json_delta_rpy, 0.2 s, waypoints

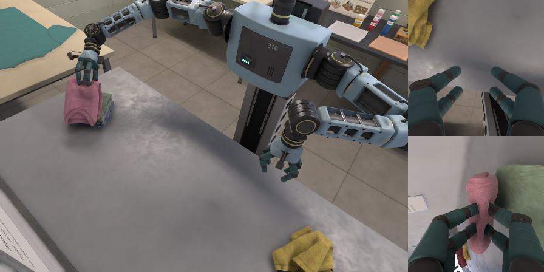R 529 -510 155, 71 53 -46, -37 -28 -89, 1, tips 19 -1 126, 19 16 130, -19 15 130, -19 -3 130. L 372 258 166, 0 0 -100, 17 -99 0, 44, tips 18 30 131, 19 -30 131, -19 -30 131, -19 31 131. Base. Camera 888 328 787, -56 -38 -74, -64 77 9

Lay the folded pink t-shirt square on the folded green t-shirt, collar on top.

{"right": {"position": {"x": -9.2, "y": -7.0, "z": -12.9}, "rotation": {"roll": -0.4, "pitch": 0.6, "yaw": 0.0}, "grip": 0.00, "thumb": {"thumb_x": 0.4, "thumb_y": 29.8, "thumb_z": -24.7}, "index": {"index_x": 0.0, "index_y": -50.8, "index_z": -49.6}, "middle": {"middle_x": 0.0, "middle_y": -49.8, "middle_z": -50.2}, "ring": {"ring_x": 0.0, "ring_y": 44.7, "ring_z": -53.9}}, "left": {"position": {"x": 0.0, "y": 0.2, "z": 0.0}, "thumb": {"thumb_x": 0.0, "thumb_y": -0.1, "thumb_z": 0.0}, "index": {"index_x": 0.0, "index_y": 0.2, "index_z": 0.0}, "middle": {"middle_x": 0.0, "middle_y": 0.4, "middle_z": 0.0}, "ring": {"ring_x": 0.0, "ring_y": 0.4, "ring_z": 0.1}}}
